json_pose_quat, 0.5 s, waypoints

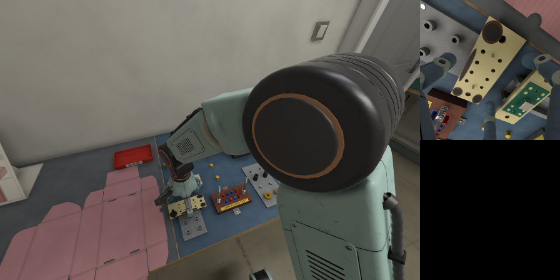R 385 156 41, 0 0 -100, 100 1 0, 95, tips 0 -57 147, 48 28 147, -47 27 147. Base. Camera 61 181 611, 70 -26 -67, -34 -94 0
{"arm": {"position": [0.385, 0.156, 0.041], "rotation": [0.001, -0.703, -0.711, 0.002], "gripper": 0.095, "thumb": [0.000, -0.057, 0.147], "index": [0.048, 0.028, 0.147], "middle": [-0.047, 0.027, 0.147]}, "base": [0.000, 0.000, 0.000]}

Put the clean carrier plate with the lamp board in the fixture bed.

{"arm": {"position": [0.421, 0.150, 0.081], "rotation": [0.001, -0.703, -0.711, 0.001], "gripper": 0.096, "thumb": [0.000, -0.056, 0.147], "index": [0.049, 0.028, 0.147], "middle": [-0.048, 0.027, 0.146]}}
